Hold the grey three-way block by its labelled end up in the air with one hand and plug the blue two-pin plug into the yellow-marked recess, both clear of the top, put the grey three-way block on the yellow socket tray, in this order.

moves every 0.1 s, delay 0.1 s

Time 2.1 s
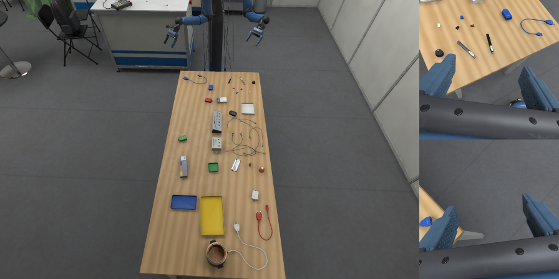C553 R397794750452569447427502569094e492763825 L589780731447560441422493563094e591761838

hold
B500499500
B500496500
B499492499
B499488498
B499484498
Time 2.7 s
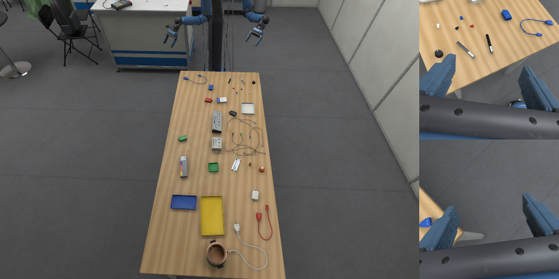C553 R395794750451569447427502569094e489763824 L588780731446560441423493563094e588761837

B499480498
B498476497
B498472497
B497469497
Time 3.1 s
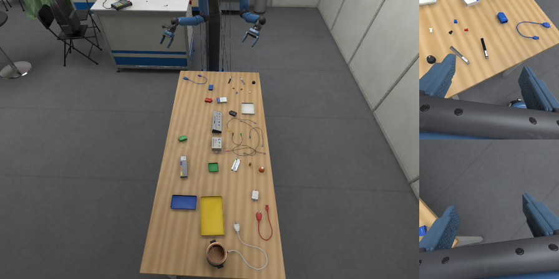C553 R385794748451569447428502569094e479763821 L577780727446560441423493564094e578761834

B497466496
B497463496
B497460496
B497457495
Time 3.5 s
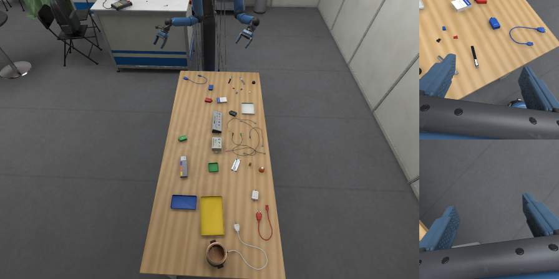C553 R369794745450569448429502570094e463763817 L561780722445560442424493564094e562761828

B496454495
B496452495
B496450494
B496448494
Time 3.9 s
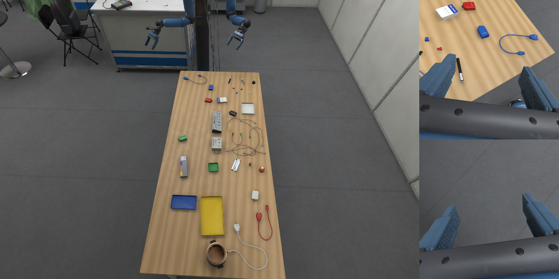C553 R351794742450569448430502571094e448763813 L542780716445560443425493565094e547761823

B496447494
B496445494
B496444494
B495444494
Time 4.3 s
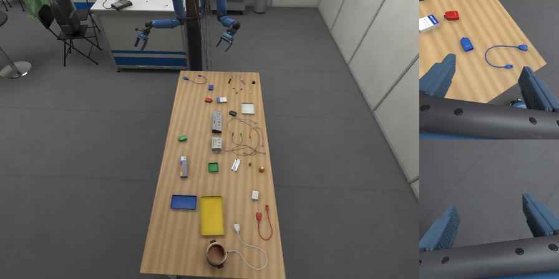C553 R323794738449569450431502572094e418763806 L513780708443560444426493567094e518761814

B495444494
B495443494
B496443494
B496444493
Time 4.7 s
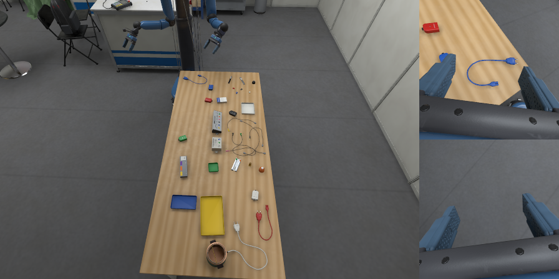C553 R296794734448569450432502574094e394763801 L486780701442560445427493568094e493761807

B496445493
B496446494
B496447495
B496448494
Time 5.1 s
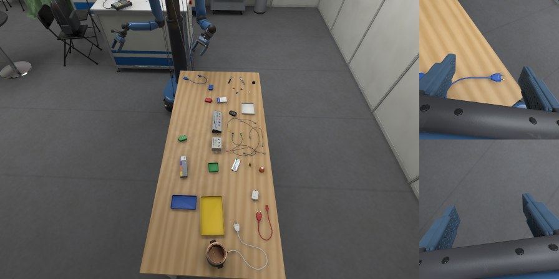C553 R271795731447569452434502575094e370763796 L460780695441560446429493570094e469761800

B496450494
B496453495
B496455495
B496458495
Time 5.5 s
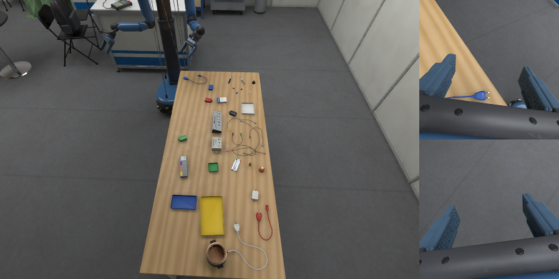C553 R248795729446570452435502576094e348763793 L436780689441560447430493571094e448761795

B497460496
B497464496
B498466496
B498470497
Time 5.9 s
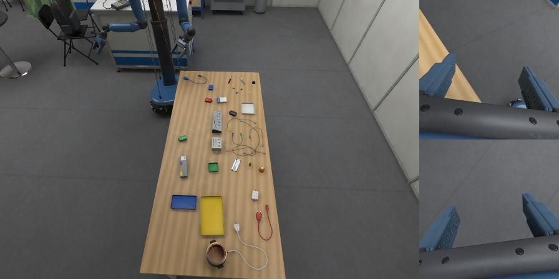C553 R230795728445569453436502577094e332763790 L418780686440560448431493572094e431761791

B498473497
B498477497
B499481498
B499485499
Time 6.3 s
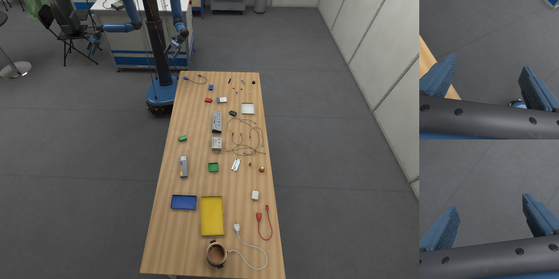C553 R218795727445570454437502578094e321763788 L405780683439560448431493572094e421761789

B499489499
B499493499
hold
hold
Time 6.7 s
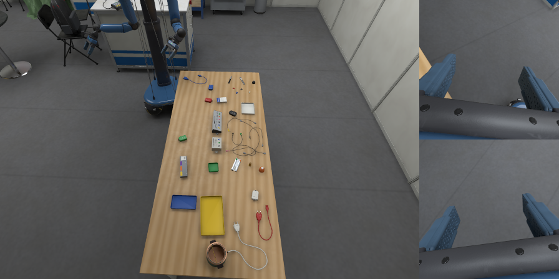C553 R213795727445569454437502578094e318763788 L401780682439560449432493573094e417761788

hold
hold
hold
hold
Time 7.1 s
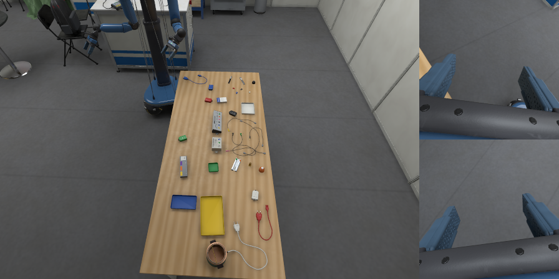C553 R214794727445569454437502578094e318763788 L402780683439560448432493573094e417761788

hold
hold
B502498501
B504497502
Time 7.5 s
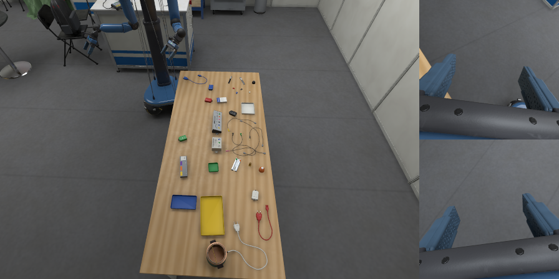C553 R213794727445569454437502578094e318763788 L401780682439560449432493573094e417761788

B506496503
B508494504
B510492505
B511491505
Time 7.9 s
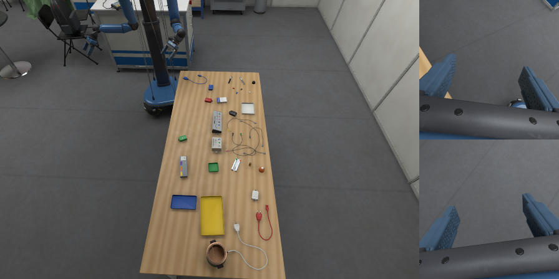C553 R213794722445569453436502577094e316763783 L401780680440560448431493572094e416761785

B513490506
B515489507
B516487508
B518486508
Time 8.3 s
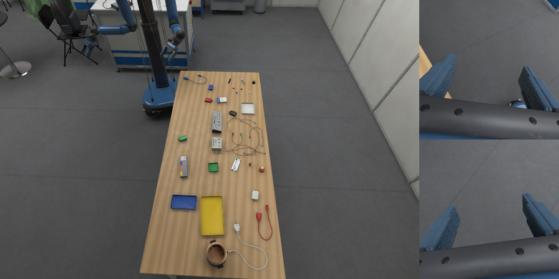C553 R212794714446569452435502576094e315763778 L401780675441560447430493571094e414761781

B520485509
B521484510
B522482511
B524481512
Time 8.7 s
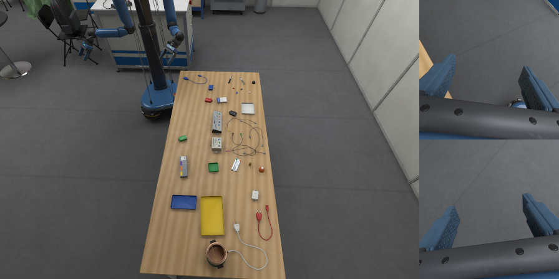C553 R211794700447569451433502574094e311763767 L401780666442560445428493569094e410761772

B526480512
B528479513
B529478514
B530477514
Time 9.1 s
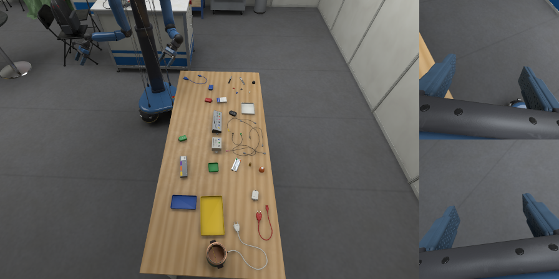C553 R209794679450569448430502571094e307763748 L400780653445560443425493566094e405761758

B531476515
B533475516
B534474516
B535473516
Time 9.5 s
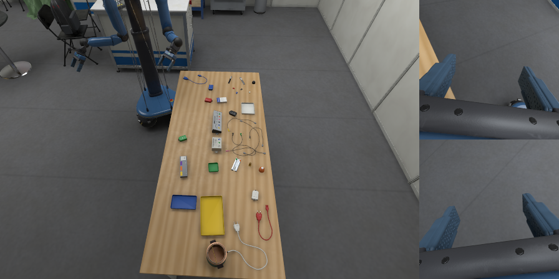C553 R209794656452569446427502568094e303763729 L401780639447560440422493562094e401761744

B536472517
B537472518
B538471518
B539470518
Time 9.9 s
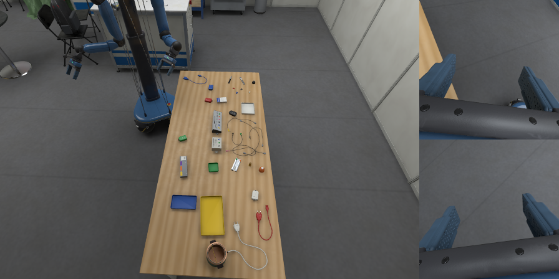C553 R210794630455569444423502564094e300763707 L402780623451560438419493558094e397761728

B540470519
B541470519
B541469519
B541468520
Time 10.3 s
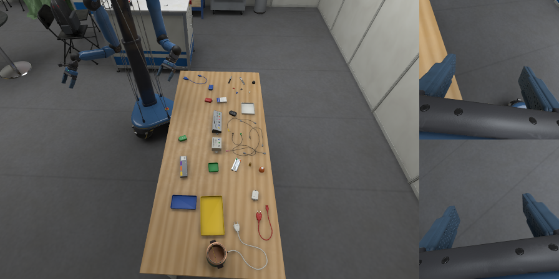C553 R212794601458569441420502559094e297763683 L405780606454560435416493553094e393761710

B542468520
B543468520
B543467520
B543467521
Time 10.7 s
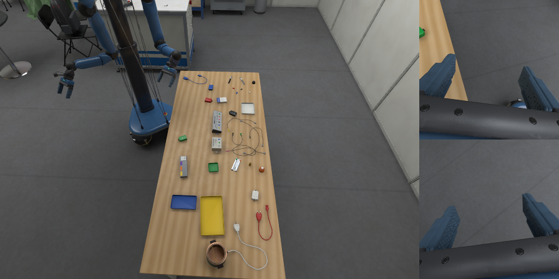C553 R217794571462569439416502554094e297763658 L409780587458560432412493548094e391761690

B544467521
B544467521
B544466520
B543467520
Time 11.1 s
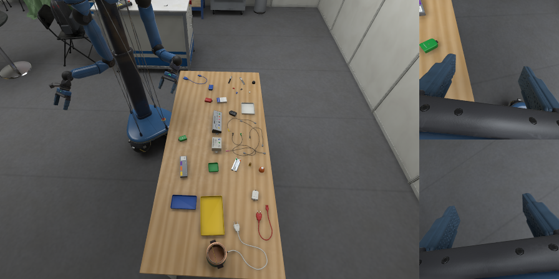C553 R223794540466569437413502549094e297763632 L414780569463560430409493542094e389761671

B543467521
B543467521
B544467520
B544467520
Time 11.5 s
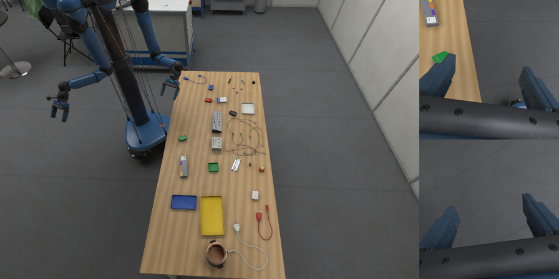C553 R232794510470569435410502543094e300763607 L420780551467560427407493536094e389761651

B543468520
B542468520
B541469520
B541469520
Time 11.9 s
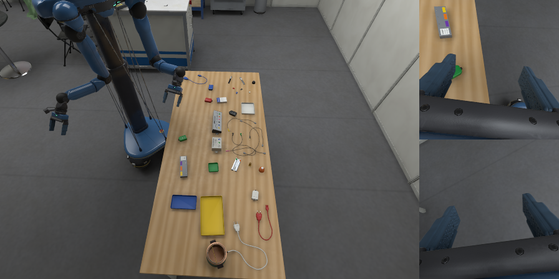C553 R240795485474569433408502538094e303763588 L427780535471560426405493531094e390761636

B540469519
B539470518
B539471518
B538471518
